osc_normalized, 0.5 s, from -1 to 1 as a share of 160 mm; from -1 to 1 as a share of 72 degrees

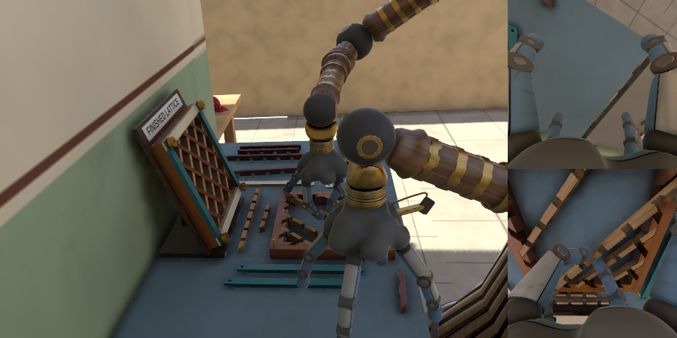R 552 99 59, 0 0 -100, 72 70 0, 6, tips 0 -13 178, 143 0 159, 0 13 178, -144 0 158. L 479 562 170, 0 0 -100, -94 34 0, 195, tips 0 110 179, 110 0 179, 0 -110 179, -110 0 179. Base. Camera 527 1216 713, 16 -89 -42, -99 -14 -9

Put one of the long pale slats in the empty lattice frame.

[0.001, 0.000, -0.030, -0.001, 0.001, 0.007, 1.00, 0.000, 0.000, 0.000, 0.000, 0.000, 0.000, 0.000, 0.000, 0.000, 0.000, 0.000, 0.000, 0.000, 0.000, 0.000, 0.000, 0.000, 0.000, -1.00, 0.000, 0.000, 0.000, 0.000, 0.000, 0.000, 0.000, 0.000, 0.000, 0.000, 0.000, 0.000, 0.000, 0.000, 0.000]
